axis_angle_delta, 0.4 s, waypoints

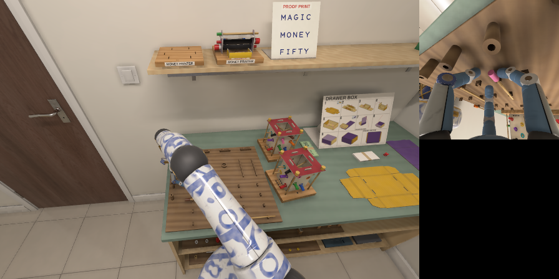R 520 242 828, -23 -32 -92, 59 -79 13, 36, tips 0 -26 147, 21 13 146, -23 13 147. Base. Head -2 43. Camera 23 149 1563, 73 -2 -68, -3 -100 0

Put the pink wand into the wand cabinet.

position: 0.0 -0.1 -0.1; gripper: 2.7; thumb: 0.0 0.5 0.0; index: -0.2 -0.2 0.1; middle: 0.4 -0.3 0.0
base: 0.0 0.0 0.0
head: -0.1 0.0
